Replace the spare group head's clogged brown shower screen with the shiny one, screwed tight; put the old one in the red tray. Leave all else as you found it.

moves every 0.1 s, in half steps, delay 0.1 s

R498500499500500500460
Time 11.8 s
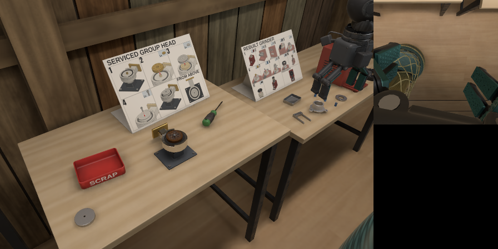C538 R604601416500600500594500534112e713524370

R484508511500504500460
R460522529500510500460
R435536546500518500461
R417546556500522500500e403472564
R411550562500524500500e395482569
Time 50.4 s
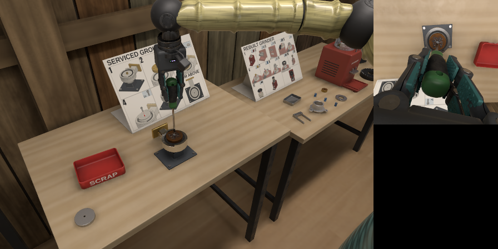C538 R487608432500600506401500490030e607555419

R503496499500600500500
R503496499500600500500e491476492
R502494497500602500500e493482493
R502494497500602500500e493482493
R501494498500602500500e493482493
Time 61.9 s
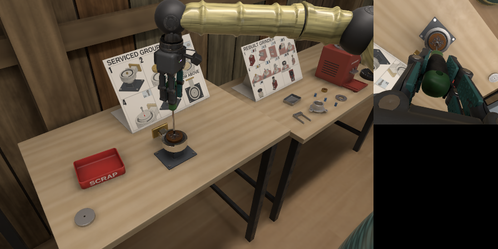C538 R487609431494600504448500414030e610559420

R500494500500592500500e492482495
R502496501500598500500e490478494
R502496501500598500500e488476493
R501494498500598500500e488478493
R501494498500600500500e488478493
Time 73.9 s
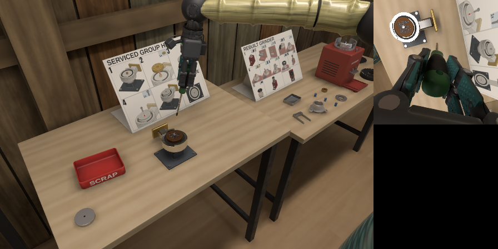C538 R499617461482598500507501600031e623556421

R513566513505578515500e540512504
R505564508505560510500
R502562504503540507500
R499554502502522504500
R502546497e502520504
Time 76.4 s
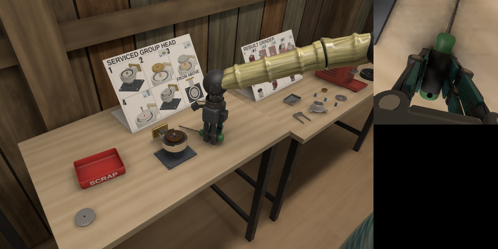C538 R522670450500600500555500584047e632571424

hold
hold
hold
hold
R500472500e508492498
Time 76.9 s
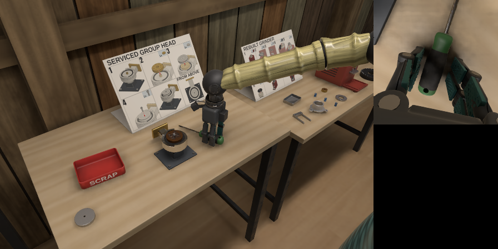C538 R522670450500600500555500584050e632571424

R498440499e512476496
R495408497e509458494
R485392493500504500474e501446491
R457396482500512500500e475448491
R429414469498518499500e444452491
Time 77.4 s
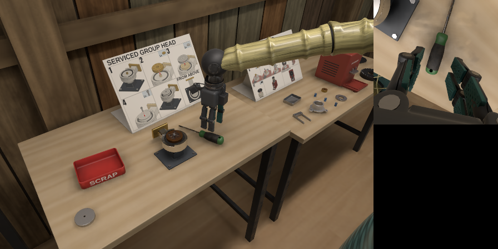C538 R518646448499600500558500581034e632560422

R404448458498524499500e417470493
R391478452500528500500e401486492
R391496452500530500500e398494490
R397504456500528500500e401500487
R428518468500518500500e430510491
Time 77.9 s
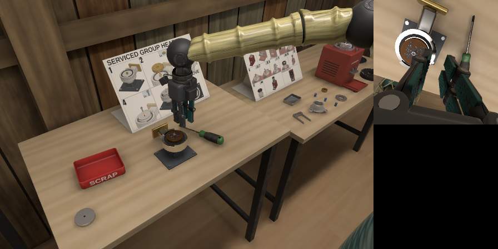C538 R490639436500600499577500564024e606556419

R462530481502510501500
R488522493
R498508499
hold
hold
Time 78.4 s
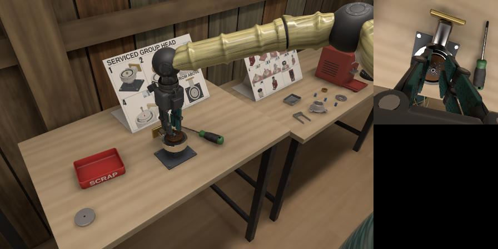C538 R485644434500600500580500560024e601557418

hold
R502504501
R502508501
R500510500
R500508500
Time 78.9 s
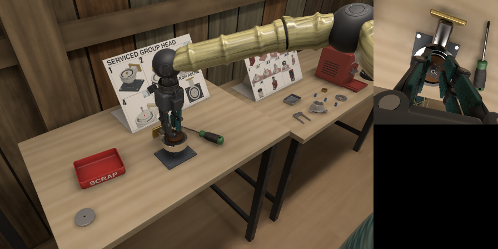C538 R485645434500600500580500560024e601558419

R501508498
R501508498
R500510500
R500510500
R498508499
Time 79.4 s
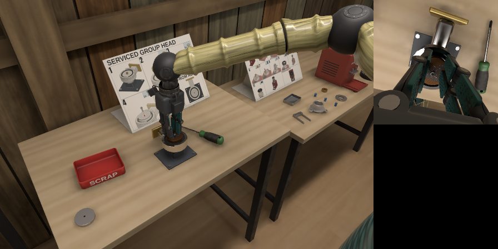C538 R485648434500600500580500560024e600559419

R500500500
hold
R498500499
hold
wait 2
R500500500500500500476
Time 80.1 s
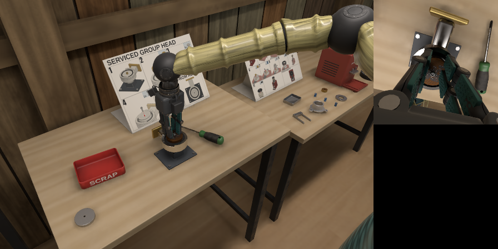C538 R485648434500600500580500560024e600559419

hold
hold
hold
R500498500
R500494500
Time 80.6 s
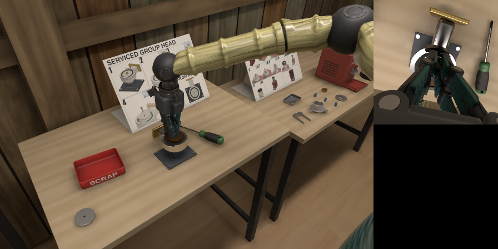C538 R485648434500600500580500560008e600559419

R500492500
hold
hold
R500498500
R500488500
R500474500
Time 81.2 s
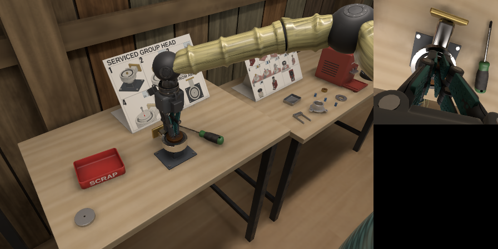C538 R485646434500600500580500560008e600558418

R501458498e507482497
R495448492500502500500e503478495
R470454469500516500500e475472487
R441468439500528500500e446474480
R424498419500536500500e425486476
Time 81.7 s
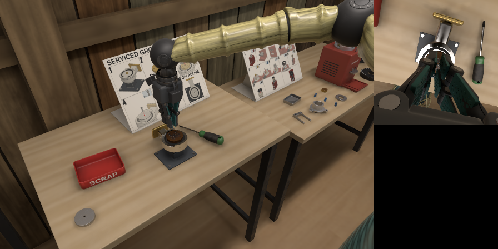C538 R481635429499600500585501553008e595551415

R418522413500540500500e416496473
R418532413500542500500e411504469
R420530414500542500500e414506467
R419532411499542502500e414510464
R417532410501542503500e412508459
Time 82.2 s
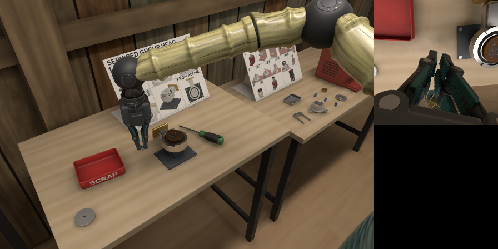C538 R458641405501600500599499517008e571552406

R419532411502542501500e410510452
R420532409500542500500e414512448
R420532409499542502500e412516444
R422532413501540503500e418518443
R437538427501532503500e431524452
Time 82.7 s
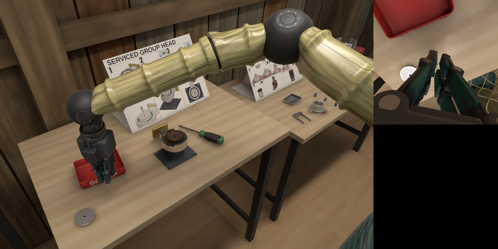C538 R435650380501600500597499476008e546556391

R453544447501524503500e446526461
R473548471499514502500e467526477
R490546489e482526491
R499528497e493518500
R502508501502500501500e501506503
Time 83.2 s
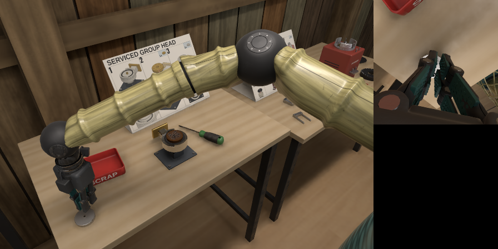C538 R426662370500600499592499461008e538562385

hold
hold
hold
R497502498
R493504496
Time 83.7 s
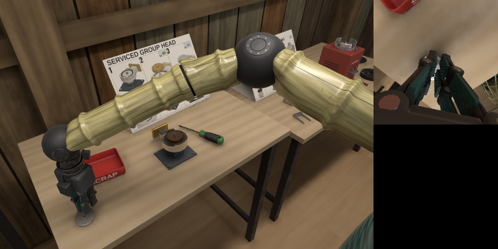C538 R426663370500600500592500461008e537563385

R493506493
R495508497
R499510502
R501510503
R502510501
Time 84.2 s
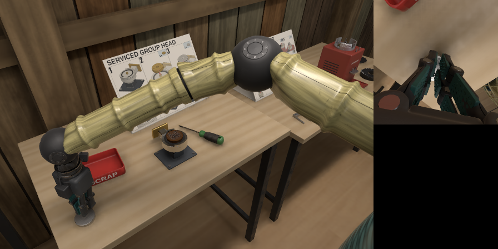C538 R425665369500600500592500461008e536564384

R500510500
R500510500
R500510500
R500510500
R500500500
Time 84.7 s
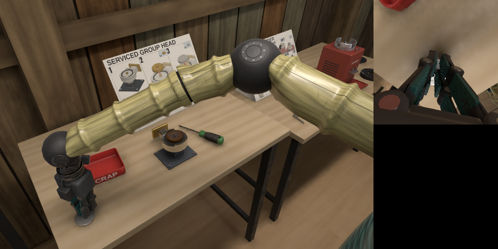C538 R425667370500600500592500461008e536565384

hold
hold
hold
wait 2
R499500497500500500512
hold
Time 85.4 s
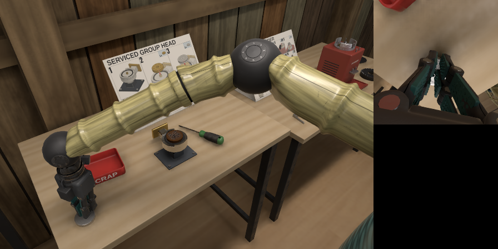C538 R425667370500600500592500461008e536565384

hold
hold
hold
R502486501
R504464505500498500540
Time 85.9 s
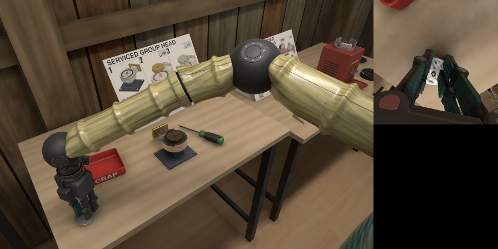C538 R425667369500600500592500461020e536564384

R520446520500490500540
R544438542500478500540e551464539
R563436561498470499522e571464552
R571440571498466499500e579466555
R574444573500462500500e582470554
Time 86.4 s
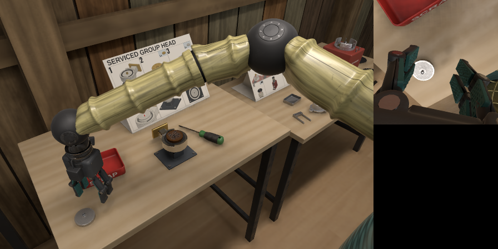C538 R435652380500600500598500479068e551554394

R575450571499462497500e585474549
R578456575499462497500e583480545
R579464581498462499500e585486545
R582476580498462499500e586494543
R582486580501462498500e584502539
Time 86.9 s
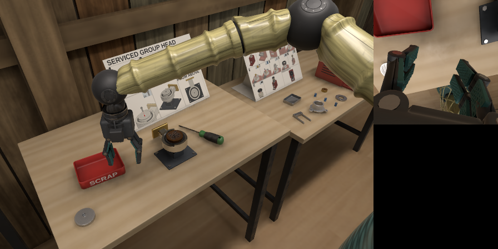C538 R457640401499600500599501515068e575549408

R582496580501462498500e584508536
R582506580499462497500e583514534
R580512579499464497500e578520530
R578516575500464500500e576518527
R563520561500472500500e559514519
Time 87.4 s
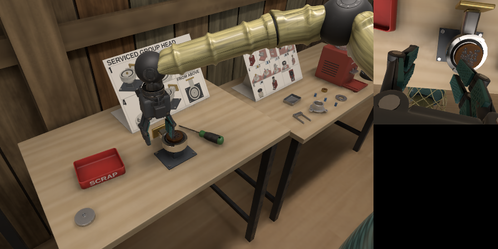C538 R480641423500600500587500550068e598553417

R539526539501484498500e533518511
R517522518501492498500
hold
hold
hold
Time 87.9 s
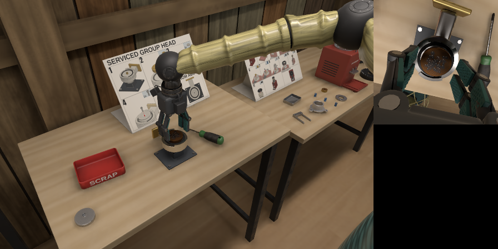C538 R487645430500600500580500560068e603556418

R500500500
R499502502
R500508500
R502514501500498500500
R502518501
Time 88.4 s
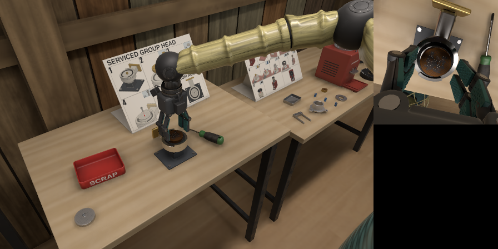C538 R488646430500600500580500560068e603556418

R500518500
R498512499
R500506500
R500504500
hold
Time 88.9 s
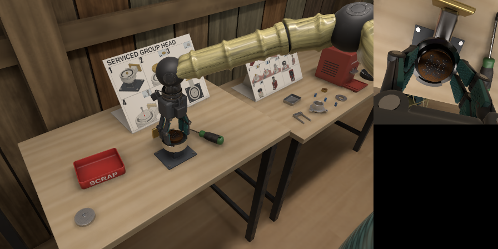C538 R488650431500600500580500561068e602558419

hold
R500498500500500500485
hold
hold
R500500500
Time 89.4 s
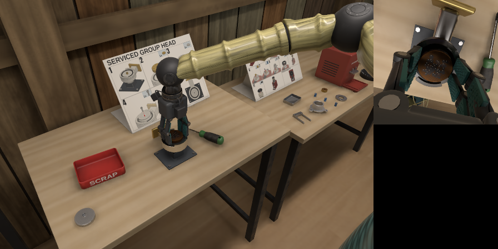C538 R487650431500600500580500561056e602558419

hold
R500496500
R500490500
R500478500e507494500
R501474498
R501484498
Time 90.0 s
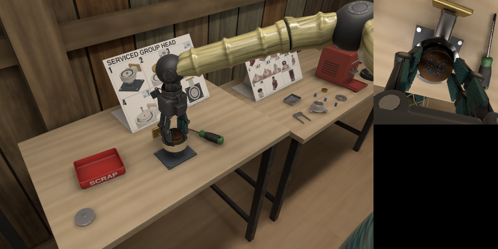C538 R488646431500600500580500560056e603556419

hold
hold
hold
R492478497
R477458492
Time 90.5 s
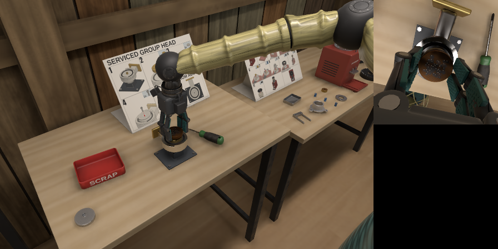C538 R487644430500600500580500560056e602555418

R442454482500498500500e450486485
R408464470500496500500e417498478
R391476467501494498500e399502469
R385484465502494501500e395508464
R385498465502494501500e393522460
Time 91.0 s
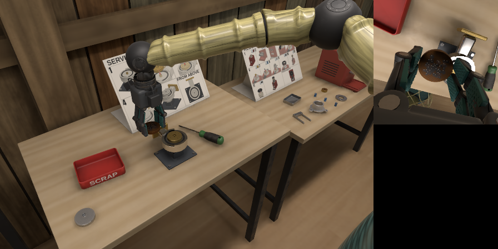C538 R463635423501600499577500564056e580554411

R387518466502494501500e390536457
R393542468502494501500e399546455
R397556468501494503500e401552451
R403558470502496504500e407554448
R413558473503496502500e414560445
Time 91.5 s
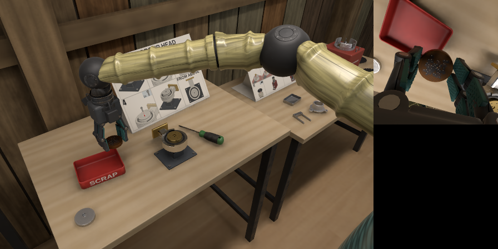C538 R434646414501600499574500567056e550567397

R440556483e440548457
R469546492502498501500e470532476
R491524499
R500508500
hold
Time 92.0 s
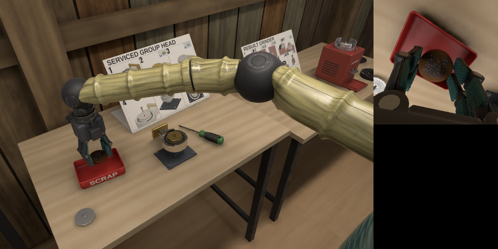C538 R425655412500600500573500569056e541575391

hold
R497522498
R494546498
R494558498
R497552501501500503500e501534503
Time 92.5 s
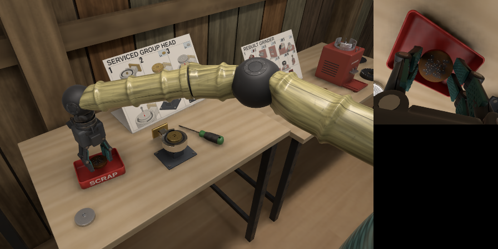C538 R424664411501600500573500569056e539580389

R501538498
R503522499500500500510
R500508500
hold
hold
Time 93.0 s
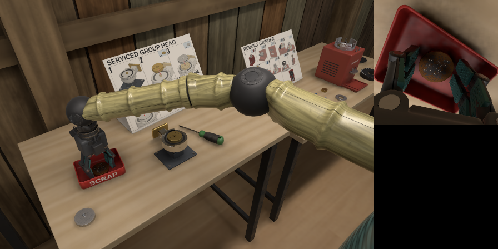C538 R424670411500600500573500569066e539584389

hold
hold
hold
R500474500
R502446497500500500503
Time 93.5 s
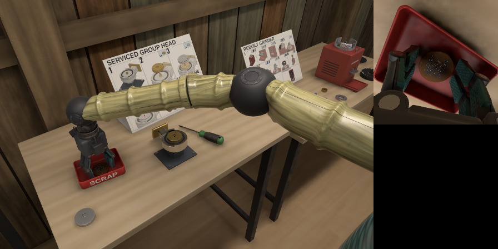C538 R424667411500600500572500569066e539583390

R501420479500502500500e513448506
R500412455500504500500e517442506
R501446420500506500500e510452504
R500494391500506500500e504470498
R499520379500508500500e494482491
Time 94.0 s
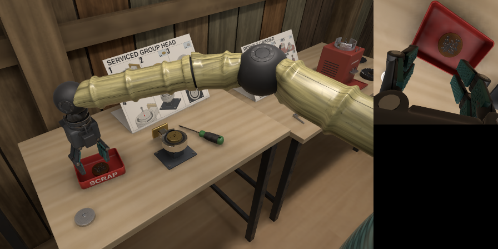C538 R424652395499600501575500566069e542569391

R499528381498508499500e487492487
R500528384498508499500e480498483
R500530398498508499500
R501536432
R500538467
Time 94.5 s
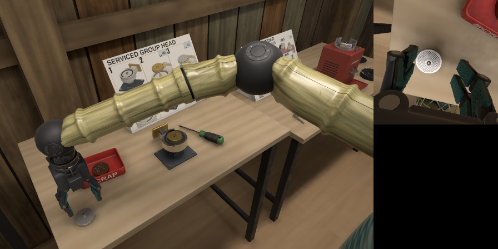C538 R424661367500600501580500561069e537568386

R502526489
hold
R500498500499502502500
hold
R500500500500500500500
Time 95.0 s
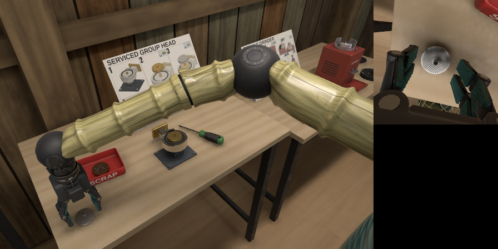C538 R424664366500600500580500560069e537569386

R500502500
R499512502
R499524502501500498497e497518498
R499528502e496526500
R500524500500500500500e497518501
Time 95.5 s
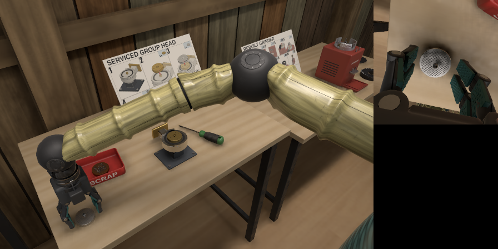C538 R424668366501600500580499560066e536573386

R500514500
R500508500
R500504500
hold
R500500500500500500487
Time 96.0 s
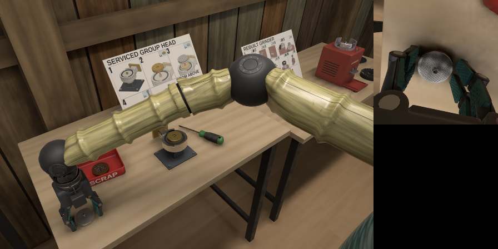C538 R424671366500600500580500560066e536574386

hold
hold
hold
hold
R500496500
R500488500
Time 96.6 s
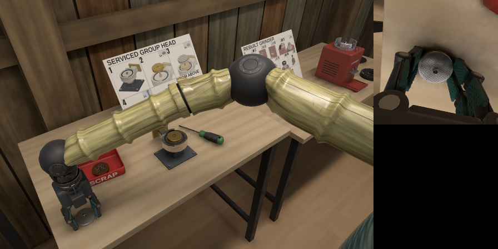C538 R423671366500600500580500560056e536574386

R501478498
R501472498
R500480500
hold
R500500500
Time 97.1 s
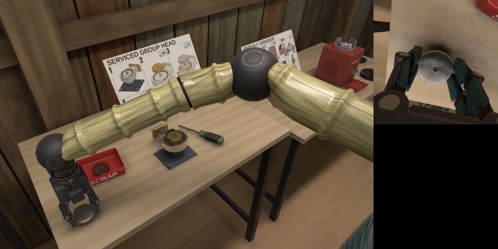C538 R424666366500600500580500560056e536571386

hold
R500496500
R503478502
R507456507e517478511
R530438531e537464528
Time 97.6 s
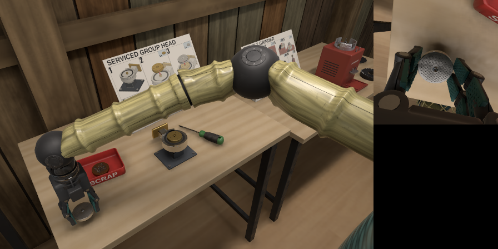C538 R424661367500600500580500560056e537568387

R556434557e563456547
R573434575e579452555
R579438581e584454553
R581444582e587460550
R581452582e586470547
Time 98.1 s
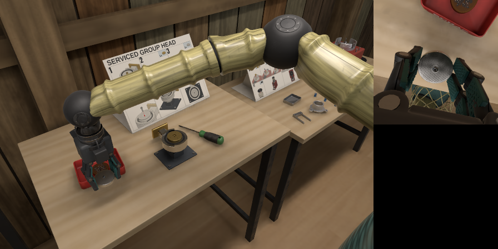C538 R443644386500600500580500560056e559555400

R585462587e588474544
R588470589e589482542
R588482589e591490539
R587494591e589496535
R589506592e584502532
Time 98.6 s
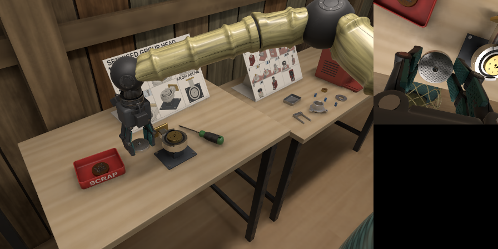C538 R467637410500600500580500560056e584551412

R587514591e582506528
R578518578e572514524
R565518565
R542526543
R519532519
